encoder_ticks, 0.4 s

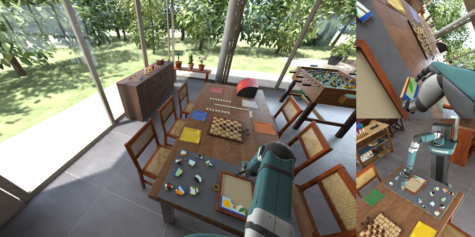R joints 25 68 92 -20 -26, 613 -257 832, -1 -29 -96, 100 -7 1, 39, tips 15 10 124, 15 82 125, 6 45 63. Torso joints 778. Base. Camera 26 183 1744, 79 9 -61, 11 -99 0
2331,2821,3091,1819,1750,39,15,10,124,15,82,125,6,45,63,778,0,0,2048

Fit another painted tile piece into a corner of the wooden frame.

2368,2757,3299,1702,1763,23,15,20,124,16,71,124,6,45,63,778,0,0,2048
